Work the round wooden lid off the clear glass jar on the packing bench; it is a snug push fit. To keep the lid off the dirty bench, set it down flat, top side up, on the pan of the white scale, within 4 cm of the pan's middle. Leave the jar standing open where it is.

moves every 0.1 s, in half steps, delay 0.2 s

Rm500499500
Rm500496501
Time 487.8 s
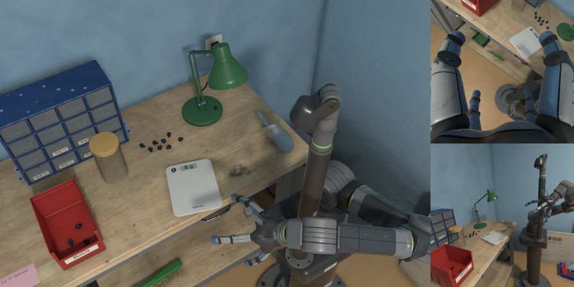C549 R503748391437564543576540552150t500414647i586500647m500586647r414500647e618755386

Rm500484505
Rm500484505
Rm500484504
Rm500484503
Rm500484502
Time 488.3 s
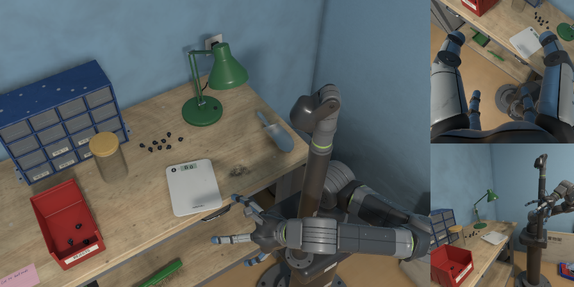C549 R503748391437564543576540552142t500414647i586500647m500572651r414500647e618755386

Rm500484501
Rm500484500
Rm500484499
Rm500484499
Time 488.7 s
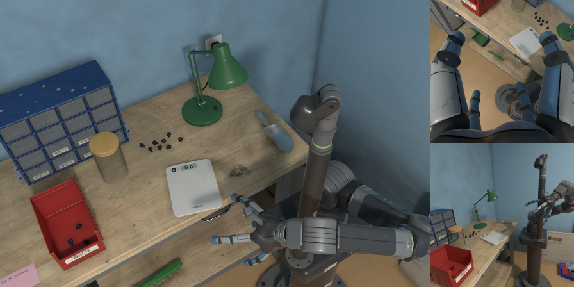C549 R503748391437564543576540552123t500414647i586500647m500553653r414500647e618755386

Rm500484498
Rm500484497
Rm500484496
Rm500485495
